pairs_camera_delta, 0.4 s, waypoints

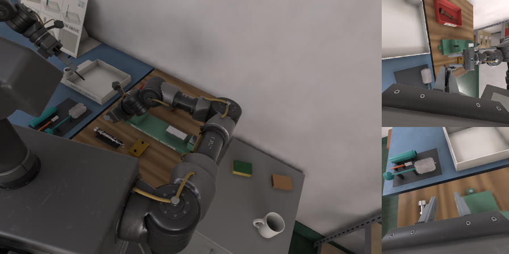R -321 -54 932, -68 15 72, 50 -62 60, 42. L -440 -224 865, 57 64 52, 57 15 -81, 5. Base. Camera 790, 16 -63 -76

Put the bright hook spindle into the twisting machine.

R: position x=-39 y=+47 z=-40 rotation rx=-0.1 ry=-1.3 rz=-1.1 | L: position x=+0 y=+0 z=+0 grip=-4 | base forward=+0 left=+0 turn_left=+0.0
